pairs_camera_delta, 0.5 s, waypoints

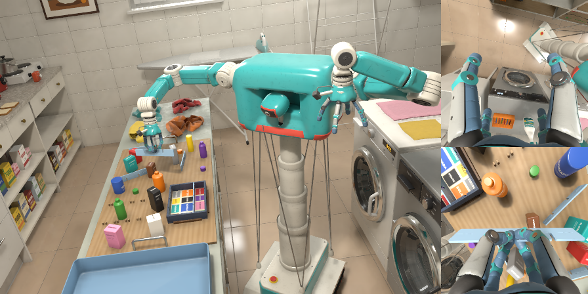R -301 14 1810, 11 95 29, -33 -24 91, 1, tips 0 -6 121, 8 0 122, 0 8 122, -8 0 122. L 391 -85 1269, 12 87 47, -85 -16 50, 126, tips 0 73 123, 73 0 123, 0 -73 123, -73 0 123. Base. Camera 996, -12 -87 -47

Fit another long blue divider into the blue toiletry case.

R: position x=+44 y=+38 z=-82 rotation rx=-1.2 ry=-42.9 rz=-14.7 grip=-1 thumb thumb_x=+1 thumb_y=+27 thumb_z=-23 index index_x=-32 index_y=+0 index_z=-30 middle middle_x=+3 middle_y=-36 middle_z=-34 ring ring_x=+35 ring_y=+0 ring_z=-33 | L: position x=+0 y=+0 z=+0 | base forward=+0 left=+0 turn_left=+0.0
